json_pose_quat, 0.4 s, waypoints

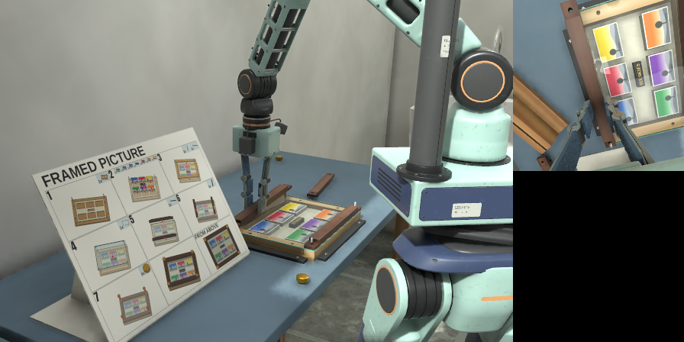R 306 365 59, 0 -1 -100, -61 -79 0, 23. Base. Camera -940 536 516, 95 -13 -29, -13 -99 2
{"arm": {"position": [0.306, 0.365, 0.059], "rotation": [0.002, 0.947, -0.322, 0.002], "gripper": 0.023}, "base": [0.000, 0.000, 0.000]}

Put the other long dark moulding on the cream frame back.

{"arm": {"position": [0.304, 0.366, 0.057], "rotation": [-0.012, 0.948, -0.317, -0.036], "gripper": 0.013}, "base": [-0.001, 0.000, 0.000]}
